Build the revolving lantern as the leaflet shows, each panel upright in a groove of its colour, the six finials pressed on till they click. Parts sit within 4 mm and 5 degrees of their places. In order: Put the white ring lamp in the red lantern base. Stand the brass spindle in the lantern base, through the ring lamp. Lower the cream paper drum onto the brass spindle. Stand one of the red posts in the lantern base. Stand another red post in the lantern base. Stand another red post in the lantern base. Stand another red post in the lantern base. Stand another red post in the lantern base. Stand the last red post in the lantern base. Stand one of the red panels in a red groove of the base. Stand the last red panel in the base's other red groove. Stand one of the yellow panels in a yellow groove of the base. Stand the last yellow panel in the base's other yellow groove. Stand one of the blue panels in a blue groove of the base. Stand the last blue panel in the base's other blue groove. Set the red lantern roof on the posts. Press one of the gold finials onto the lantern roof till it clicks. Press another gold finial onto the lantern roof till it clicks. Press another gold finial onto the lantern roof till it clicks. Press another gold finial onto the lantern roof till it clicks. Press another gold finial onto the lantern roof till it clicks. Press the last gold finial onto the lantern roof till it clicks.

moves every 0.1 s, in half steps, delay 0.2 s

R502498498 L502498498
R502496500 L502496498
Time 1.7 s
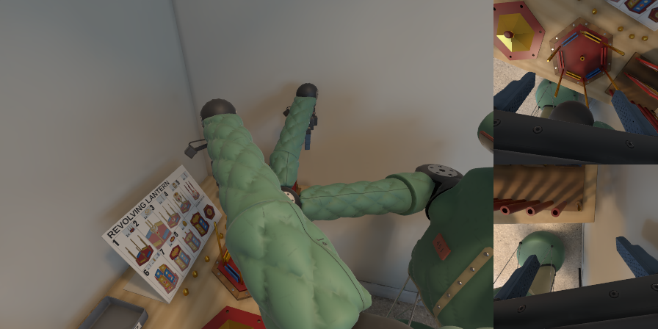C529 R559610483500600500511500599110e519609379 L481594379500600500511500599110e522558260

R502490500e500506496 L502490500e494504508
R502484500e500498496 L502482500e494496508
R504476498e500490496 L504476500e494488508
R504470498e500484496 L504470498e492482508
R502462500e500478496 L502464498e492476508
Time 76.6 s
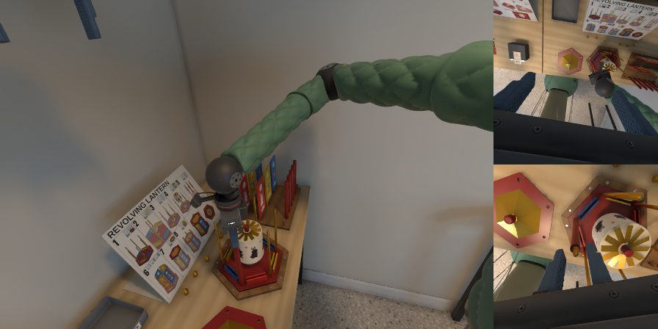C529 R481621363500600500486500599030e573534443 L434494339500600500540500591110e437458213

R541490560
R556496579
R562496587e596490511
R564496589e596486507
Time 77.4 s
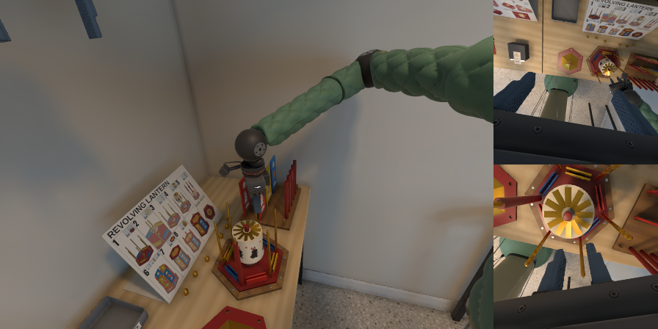C529 R500618391500600500486500599030e605530447 L434494339500600500540500591110e437458213

R564502591
R562504589
R564504589
R562506589
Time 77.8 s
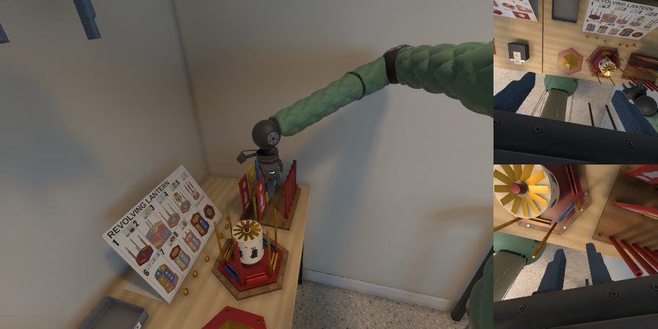C529 R514619412500600499486501599030e631528445 L434494339500600500540500592110e437458213

R560510589
R554516577
R547524564
R528538539
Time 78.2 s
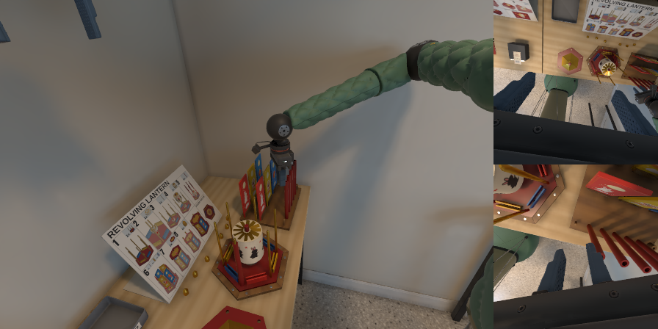C529 R526622431500600499486501599030e646527441 L434494339500600500540500592110e437458212

R513554517
R504558502
R500554496
R500532496
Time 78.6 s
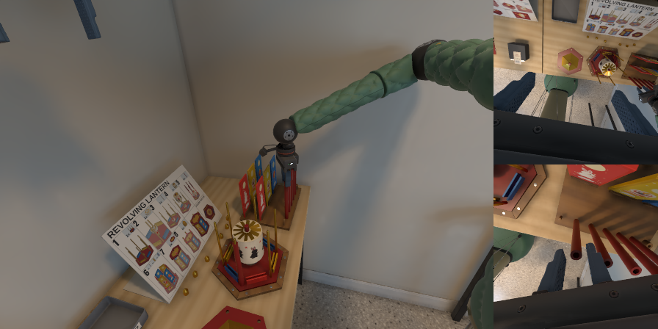C529 R530633437500600499486501599030e646528441 L434494339500600500540500592110e437458212

hold
hold
hold
hold
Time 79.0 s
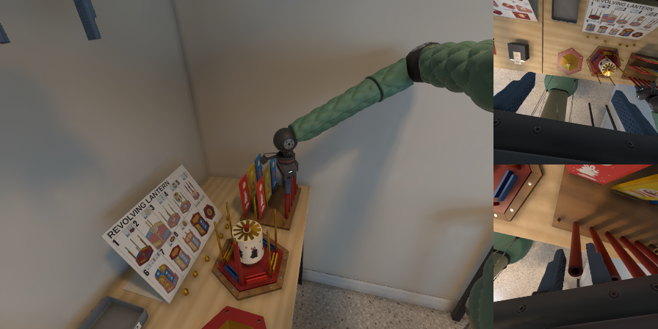C529 R530637437500600500486500599030e645529441 L434494339500600500540500591110e437458212

hold
hold
hold
R500496498
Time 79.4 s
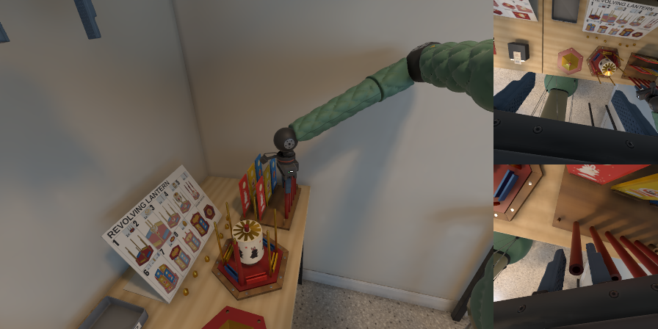C529 R530637436500600500486500599030e645529441 L434494339500600500540500591110e437458212

hold
hold
R500496496500500500470
hold
hold
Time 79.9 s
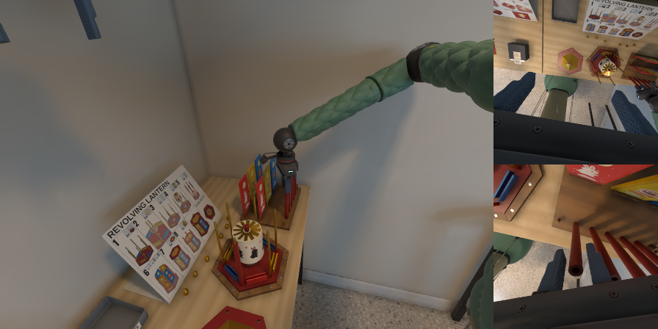C529 R529637437500600500486500599030e645529441 L434494339500600500540500591110e437458212

hold
hold
R502476496
R502450496
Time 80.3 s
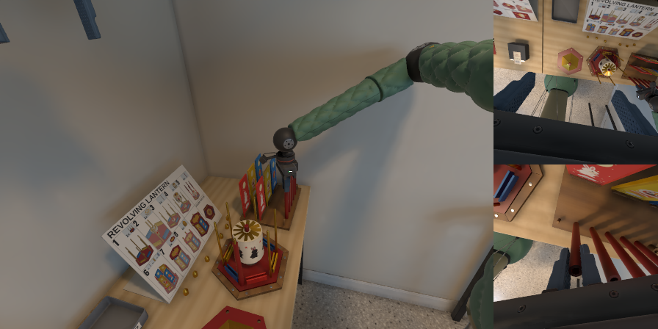C529 R529637437500600500486500599014e645529441 L434494339500600500540500591110e437458212

R500418496
R500398494
R491388490
R485386483
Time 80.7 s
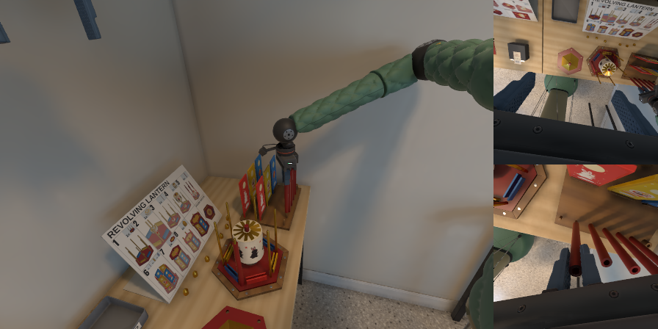C529 R529626436500600500486500599014e648527440 L434494339500600500540500591110e437458212

R471394475
R462400466
R452410456
R446414449e435490521 Le499508518
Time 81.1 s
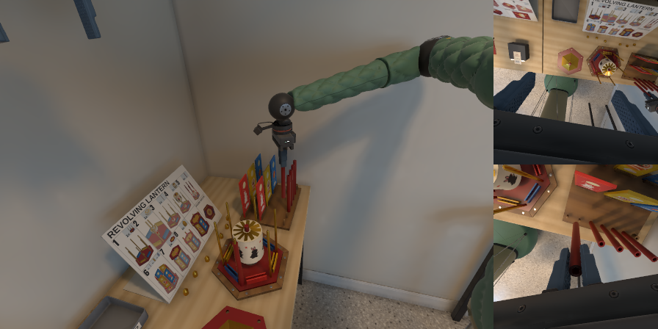C529 R524602432500600500486500599014e648525440 L434494339500600500540500592110e437458212

R439424443
R427422434
R419430428
R425456430500500500500
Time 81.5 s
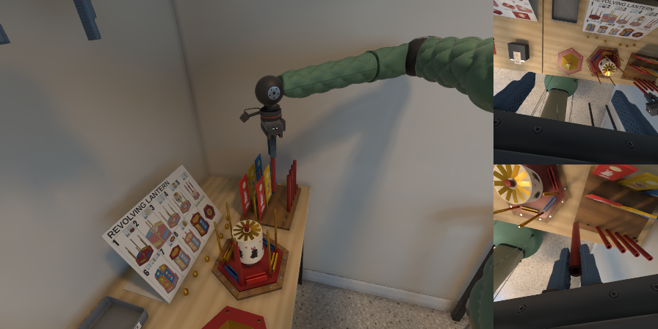C529 R513588423500600500486500599014e641524443 L434494339500600500540500592110e437458213

R421462428
R419468428e383486512
R419474428e381486508
R418480426e374488502
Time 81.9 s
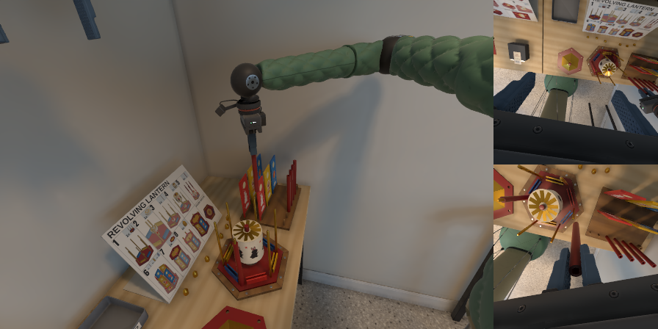C529 R495578407500600500486500599014e615520447 L434494339500600500540500591110e437458213

R418488424e376494498
R416496424e374494492
R419506428
R423516432
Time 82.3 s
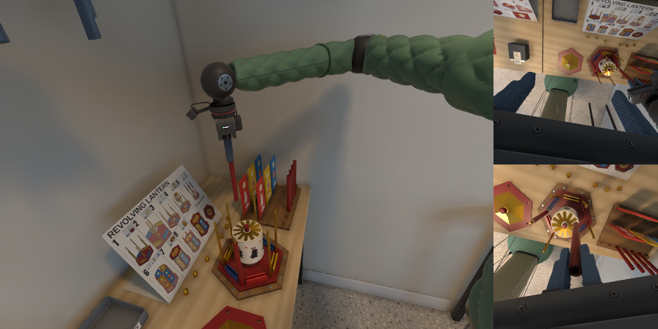C529 R478576393500600500486500599014e592517447 L434494339500600500540500591110e437458213

R443524445
R464528464
R487518483
R498506492
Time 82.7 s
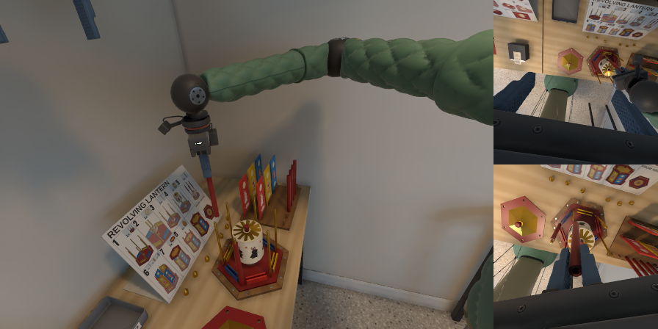C529 R465581382500600500486500599014e575519444 L434495339500600500540500591110e437458213

R502498496
hold
hold
hold
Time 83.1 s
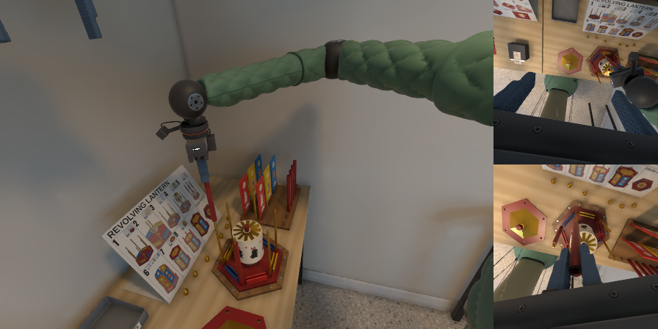C529 R465583381500600500486500599014e574519444 L434494339500600500540500591110e437458213

R500508498
R500520498
R500532498
R502544498e484520497
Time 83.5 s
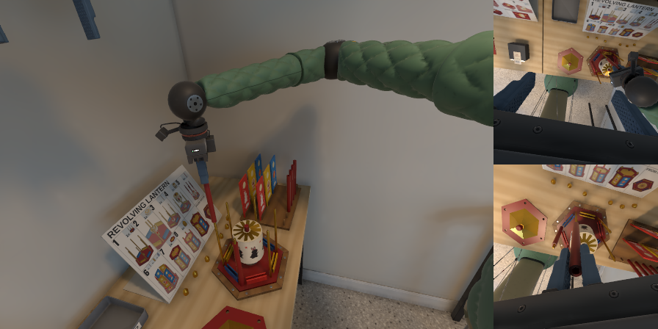C529 R464585381500600500486500599014e574520444 L434494339500600500540500592110e437458213

R502568498e482528495
R502590496e482538495
R500604496e476544493
R500608496
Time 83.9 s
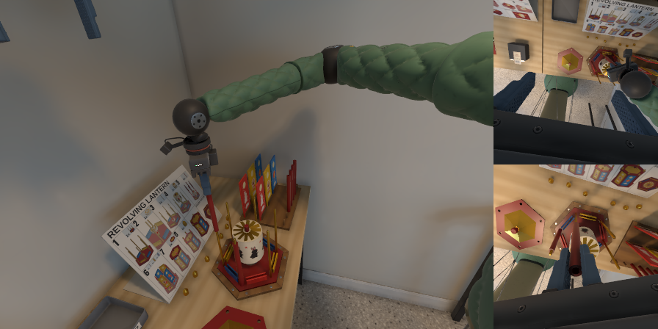C529 R464599381500600500486500599014e573525444 L434494339500600500540500591110e437458213

R502606498
R502606498
R502598496e473542489
R502590496
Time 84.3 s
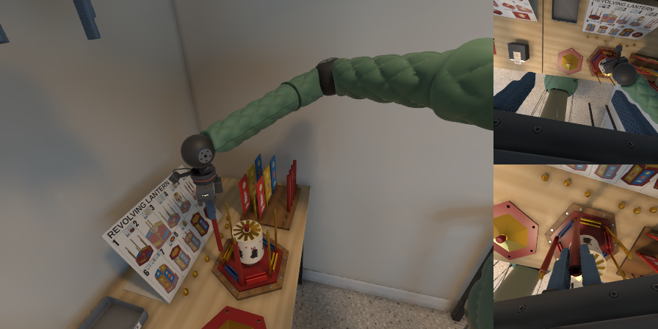C529 R464621381500600500486500599014e571535443 L434494339500600500540500592110e437458213

R502562498
R502540496
R500516498
hold
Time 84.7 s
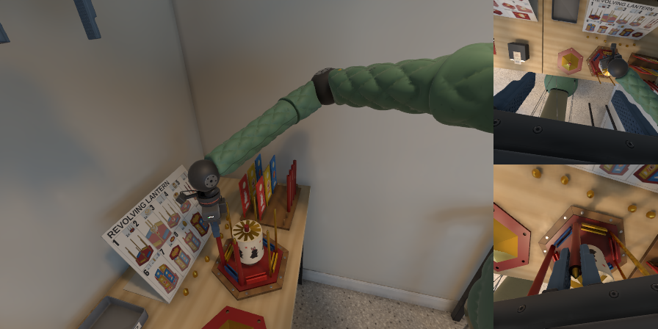C529 R464636381500600500486500599014e568540441 L434494339500600500540500591110e437458213

hold
hold
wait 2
R502498496500500500516
hold
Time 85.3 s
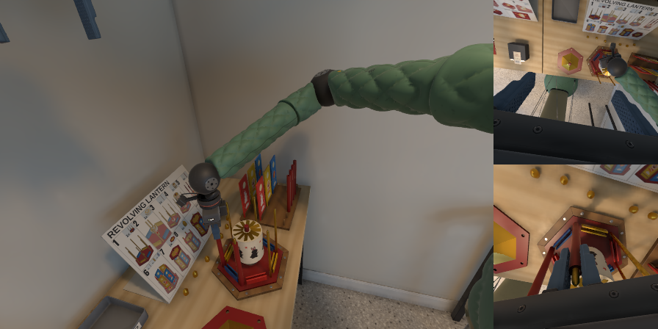C529 R464637381500600500486500599014e568540441 L434494339500600500540500591110e437458213

hold
hold
hold
hold
R500480498
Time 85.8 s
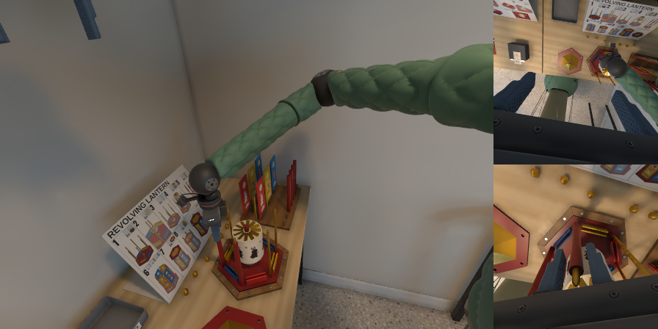C529 R464637381500600500486500599030e568541441 L434494339500600500540500591110e437458213

R500454498
R500428498
R502412496e496468502
R508420500
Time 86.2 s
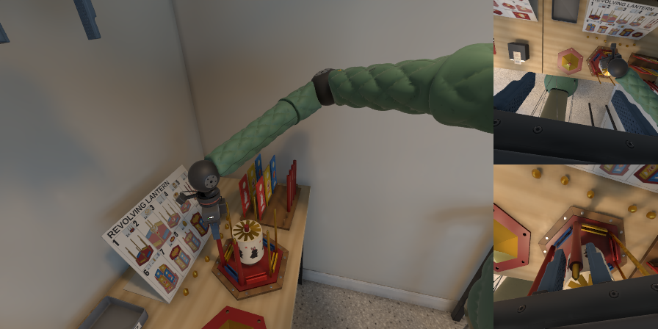C529 R464631381500600500486500599030e570538442 L434494339500600500540500591110e437458213

R515448511
R535478530
R558490551
R577494570e589494516
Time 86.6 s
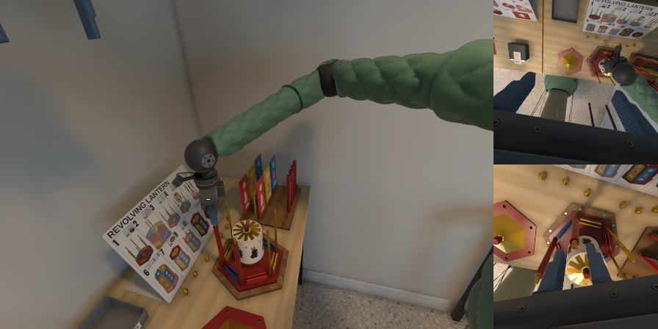C529 R466619382500600500486500599030e573533443 L434494339500600500540500591110e437458213

R584494574e593492513
R586494576e594490509
R588496576
R584496574
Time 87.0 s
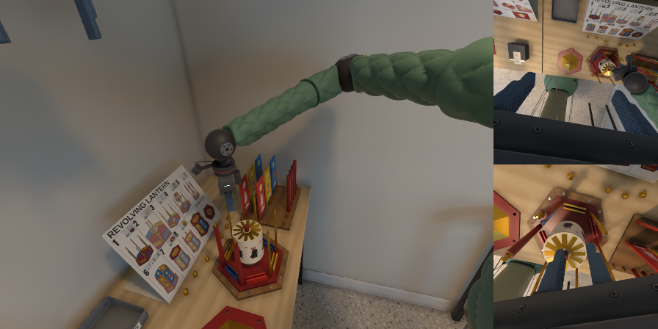C529 R481618398500600500486500599030e597530447 L434494339500600500540500591110e437458213

R582496574
R586500578
R586500578
R586502578
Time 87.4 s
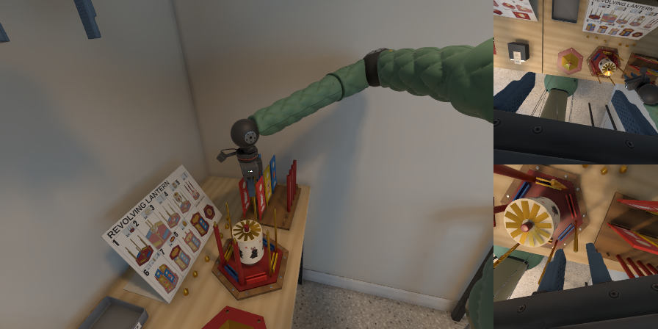C529 R499617414500600500486500599030e620529447 L434494339500600500540500592110e437458212

R586502576
R586506576
R584508574
R579516570
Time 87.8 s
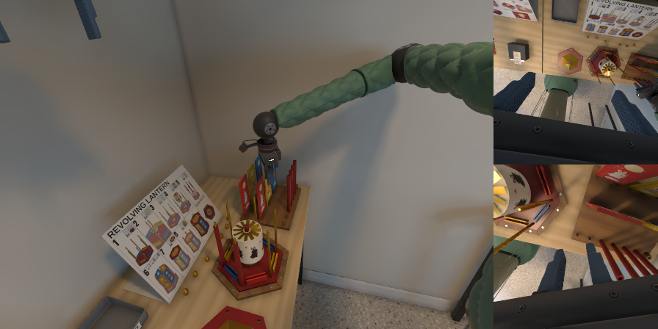C529 R516619430500600500486500599030e640528443 L434494339500600500540500591110e437458213

R569524560
R550536545
R527552523
R510562506
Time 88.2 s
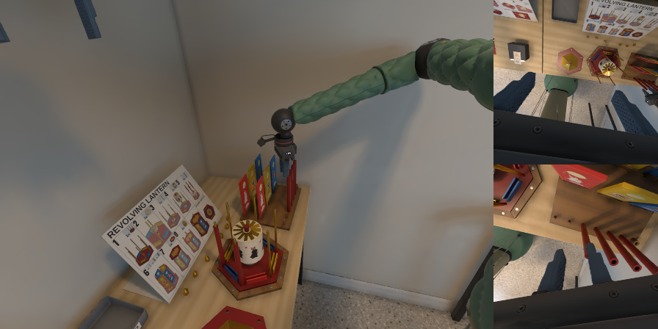C529 R532623445500600500486500599030e652526439 L434494339500600500540500592110e437459212

R502558500
R500540496502500500500
R502518496
hold
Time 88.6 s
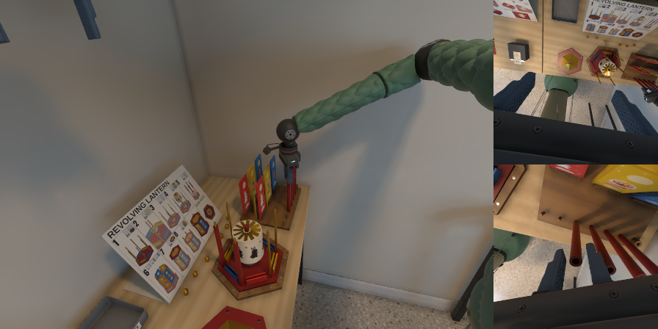C529 R534636447500600500486500599030e649528440 L434495339500600500540500591110e437459213

hold
hold
R500498498
hold
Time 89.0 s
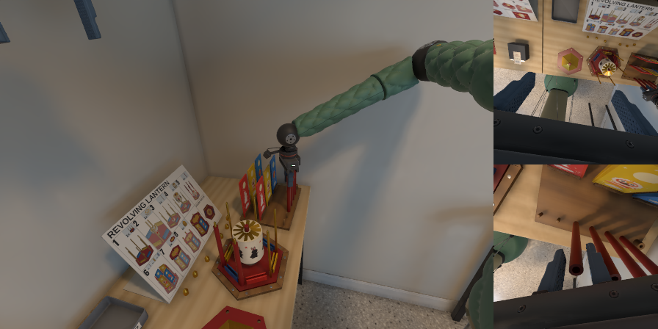C529 R534637447500600500486500599030e649528440 L434494339500600500540500591110e437458212

hold
R500498498
hold
hold
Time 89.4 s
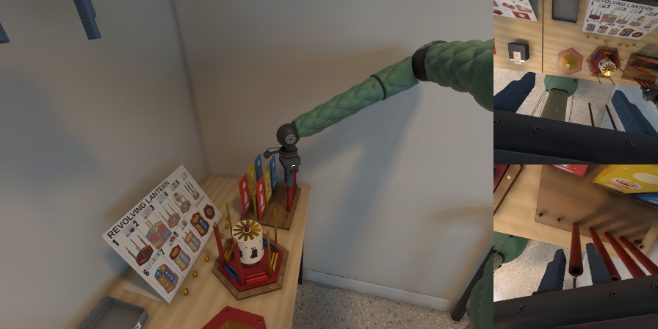C529 R534637447500600500486500599030e649528440 L434494339500600500540500592110e437459213

hold
R502496496500500500470
hold
R500496498
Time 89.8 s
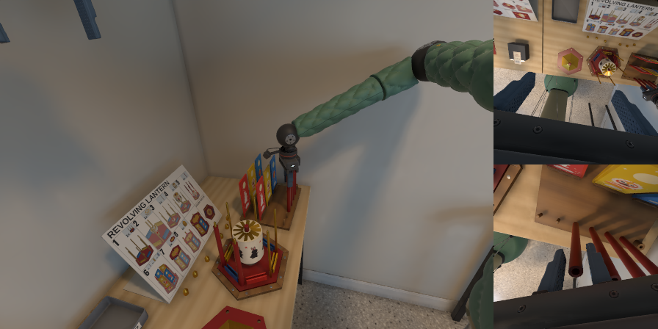C529 R534637447500600500486500599030e649528440 L434494339500600500540500591110e437458212

R500496498
hold
hold
R502480496
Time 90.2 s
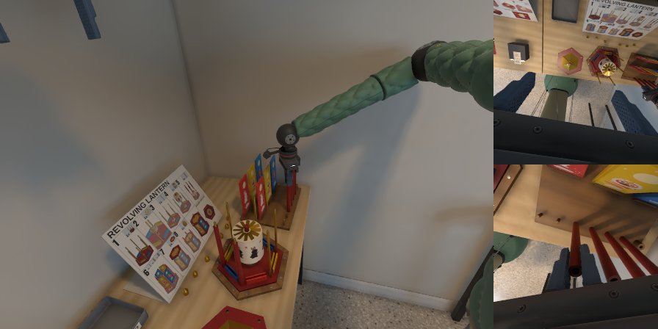C529 R534637447500600500486500599014e649528440 L434494339500600500540500591110e437458212

R502454496
R500422496
R498398492
R495386480
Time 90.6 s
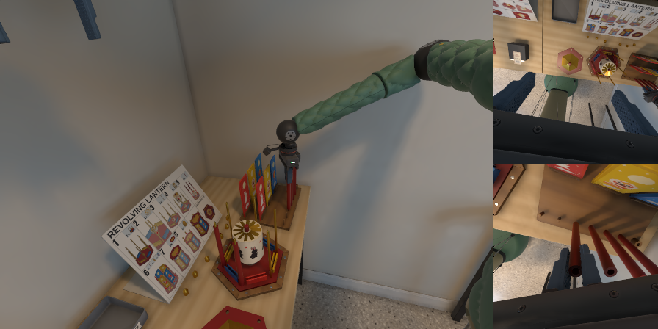C529 R534629447500600500486500599014e652527439 L434494339500600500540500591110e437458212

R490384465
R485396449
R477402435
R474414425
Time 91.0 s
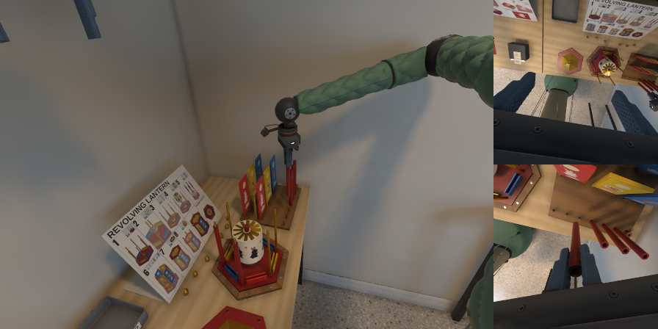C529 R532607441500600500486500599014e656524438 L434494339500600500540500592110e437458212

R470422416
R467430406
R467438400e443498521
R465448398e433494523 Le499502518
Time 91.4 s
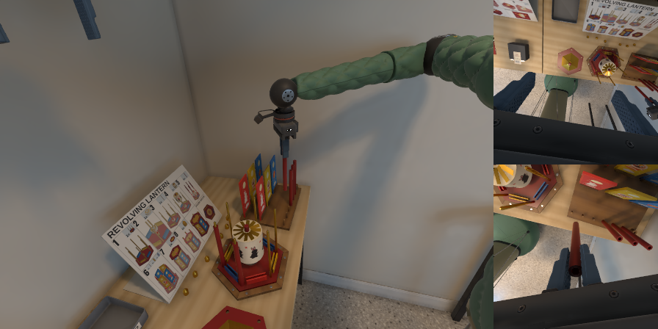C529 R525591425500600500486500599014e651524439 L434494339500600500540500592110e437459213

R463454396e425494524
R462458388e411496526
R460462382e401492523
R462476388e399492519
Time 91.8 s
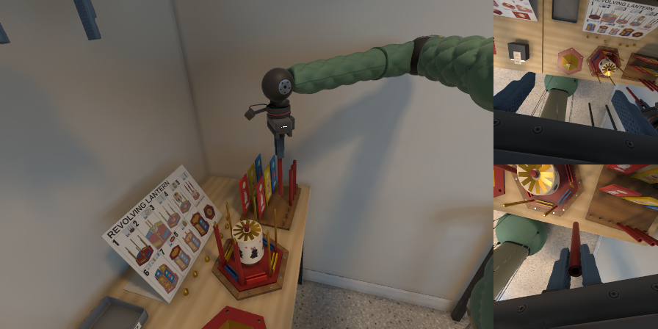C529 R518582404500600501486499599014e638523443 L434494339500600500540500592110e437458213

R461480390e393488517
R462488388
R463498392
R471512406
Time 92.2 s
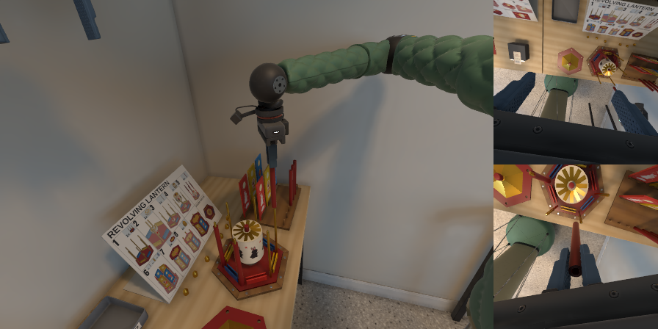C529 R511578384500600501486499599014e622521446 L434495339500600500540500591110e437458213

R481522437
R492520466
R499510486
hold
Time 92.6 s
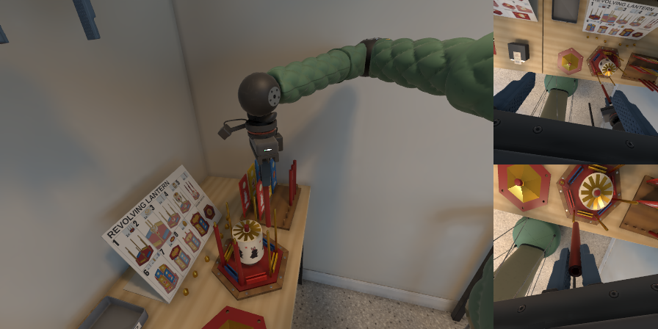C529 R505582368500600500486500599014e602522447 L434494339500600500540500591110e437458213

hold
R500496496
hold
hold
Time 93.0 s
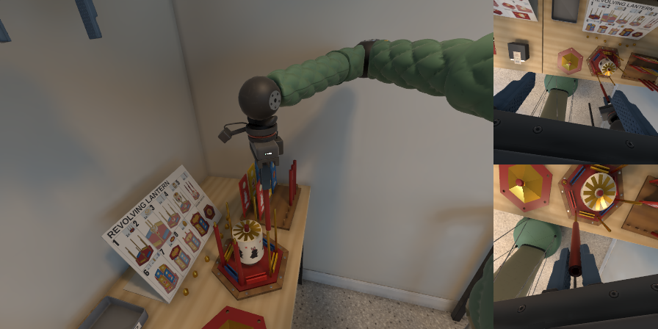C529 R505583368500600500486500599014e602522447 L434494339500600500540500591110e437458213

R500496494
hold
hold
hold
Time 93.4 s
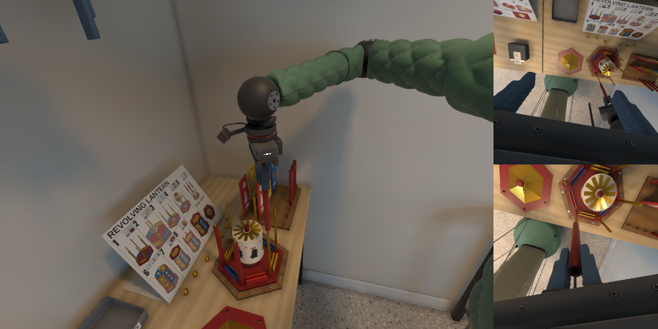C529 R505583367500600500486500599014e601522447 L434494339500600500540500592110e437458213

hold
R498506498
R498518500
R498530500
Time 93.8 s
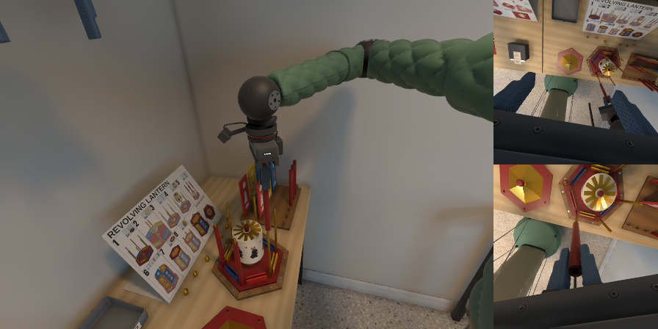C529 R505583367500600500486500599014e601522447 L434494339500600500540500591110e437458213

R500542498
R502566496e488520499
R502588496
R502602498
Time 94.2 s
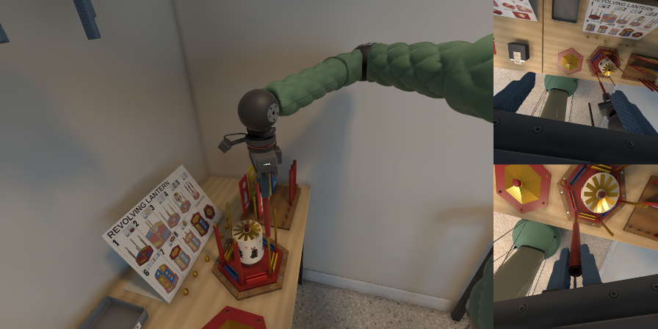C529 R504591368500600500486500599014e601524447 L434494339500600500540500592110e437458213

R502606496
R502608496
R502606496e480538497
R502604498e476536495
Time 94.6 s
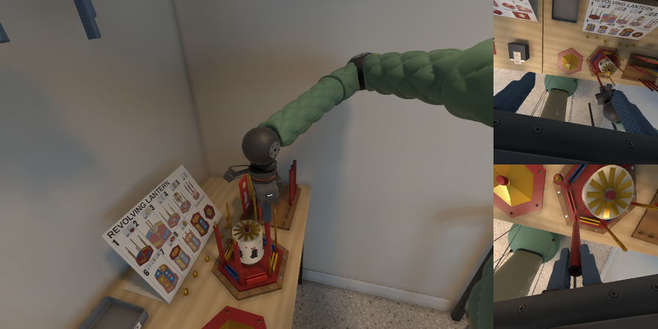C529 R504615368500600500486500599014e598534447 L434494339500600500540500591110e437458213

R500590498e476534495
R502566496e480530495
R502538496
R502518498
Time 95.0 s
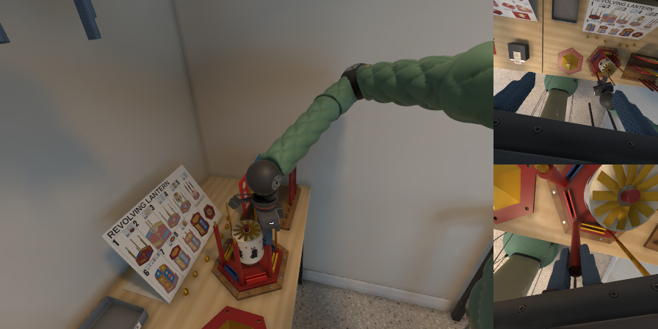C529 R505634368500600500486500599014e595540446 L434494339500600500540500591110e437458213

hold
hold
hold
hold
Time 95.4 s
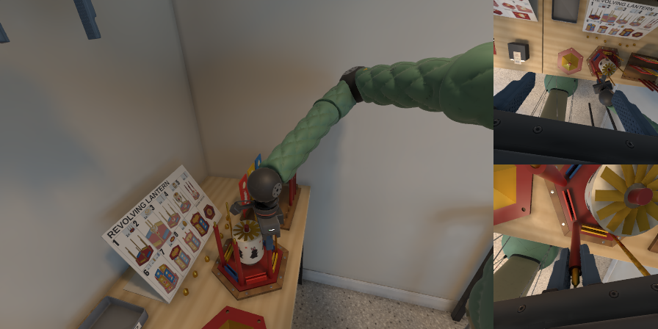C529 R505637368500600500486500599014e595541446 L434494339500600500540500591110e437458213

hold
R500498496502500500516
hold
hold
hold
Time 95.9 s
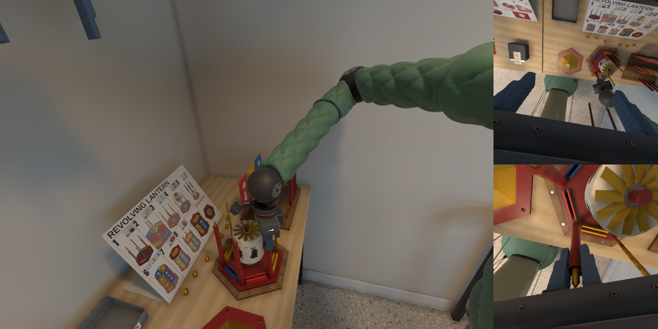C529 R505637367500600500486500599022e594541446 L434494339500600500540500591110e437458213

hold
hold
R502480498
R500454498
R500428498
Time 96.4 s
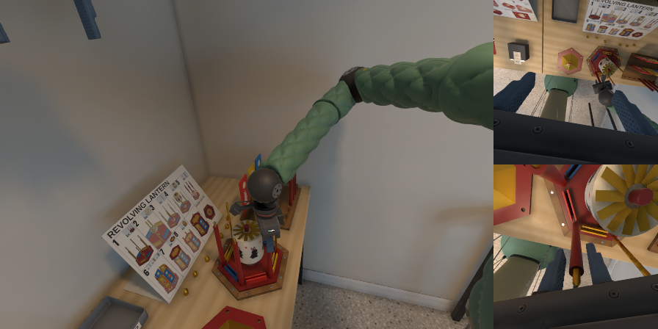C529 R505637367500600501486500599030e594541446 L434494339500600500540500591110e437458213

R502412496
R504420502
R507446514e520474505
R516476539e536482502
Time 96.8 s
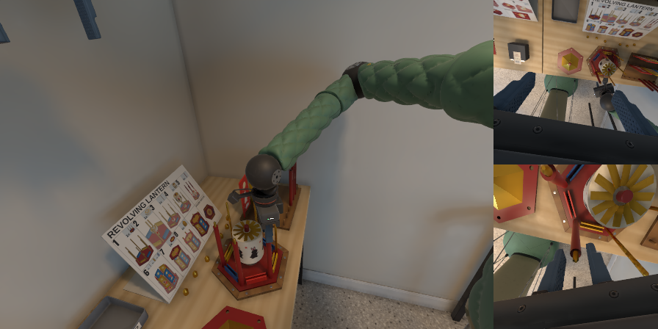C529 R505622368500600501486499599030e598536447 L434494339500600500540500591110e437458213

R529490570e570486501
R537496594e590486498
R543498602e594486495
R543498606e589488490
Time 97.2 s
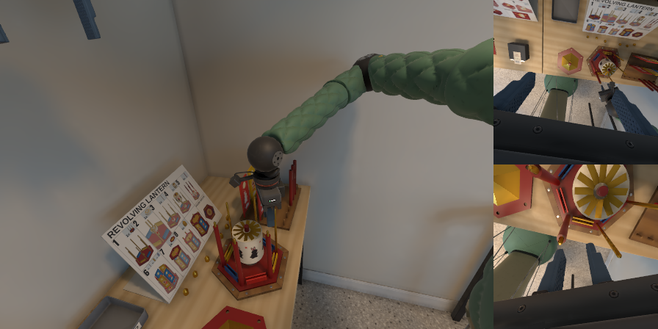C529 R508618378500600500486500599030e612532447 L434494339500600500540500591110e437458213

R541496604500500500500e583484490
R541498606
R541500608
R541500604
